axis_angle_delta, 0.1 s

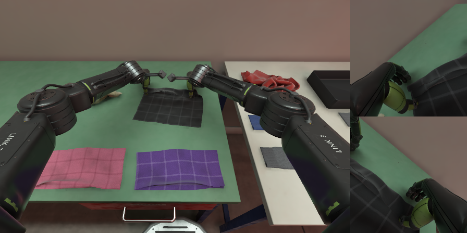R 702 -69 845, 11 1 -99, 99 1 11, 49, tips 15 15 124, 21 78 125, 4 78 125, -13 78 122, -28 81 109. L 717 140 847, 10 1 -99, -99 -1 -10, 48, tips 15 -15 124, 21 -78 126, 4 -78 126, -12 -79 122, -27 -80 109. Base. Head 0 52. Camera 101 1 1404, 62 0 -79, 0 -100 0

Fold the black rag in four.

right position: 0.1 0.0 0.2; thumb: 0.0 0.0 0.0; index: 0.0 0.1 0.1; middle: 0.0 0.0 0.0; ring: 0.0 0.0 0.0; little: 0.0 0.0 0.0
left position: 0.0 0.0 0.0; gripper: 4.8; thumb: 0.0 0.0 0.0; index: 0.0 0.0 0.0; middle: 0.0 0.0 0.0; ring: 0.0 0.0 0.0; little: 0.0 0.0 0.0
base: 0.0 0.0 0.0
head: -0.1 0.0
